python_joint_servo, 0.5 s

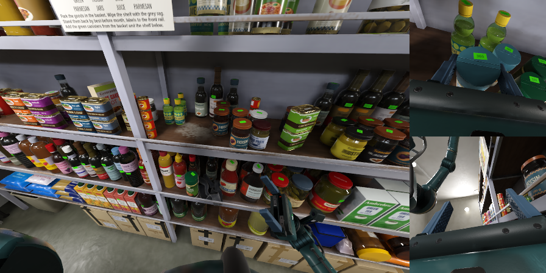R joints -1 26 -23 94 -12 75 -120, 364 -115 1083, 13 65 75, 98 -18 -1, 100. L joints 147 9 -94 54 85 -83 -134, 544 73 1624, 91 4 -42, 4 -100 0, 70. Torso joints 494. Base. Head 10 35. Camera 116 15 1439, 81 14 -57, 17 -98 0
right.servo_j([-0.023, 0.445, -0.399, 1.634, -0.213, 1.304, -2.089])
right.gripper.move(0.100)
left.servo_j([2.569, 0.166, -1.639, 0.940, 1.488, -1.442, -2.336])
left.gripper.move(0.070)
torso.move(0.494)
base.move(0.000, 0.000, 0.000)
head.move(0.175, 0.611)

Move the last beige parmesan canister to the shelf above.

right.servo_j([-0.024, 0.445, -0.399, 1.633, -0.214, 1.307, -2.091])
left.servo_j([2.457, 0.164, -1.655, 0.850, 1.460, -1.317, -2.420])
left.gripper.move(0.060)
torso.move(0.495)
